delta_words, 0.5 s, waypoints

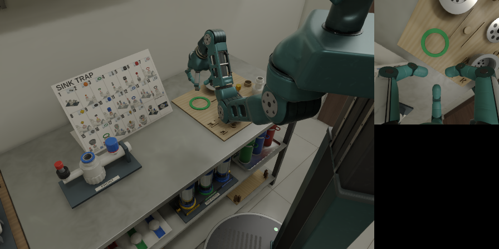R 42 643 943, 1 100 -2, 74 -2 -67, 39, tips 0 -28 136, 24 14 136, -24 14 136. Base. Camera 783, -1 68 73, 100 2 0

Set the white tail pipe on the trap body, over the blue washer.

R right 177 down 21 away 79 tipaway 1 cw 21t500501500i500500500m500499500 B500500500
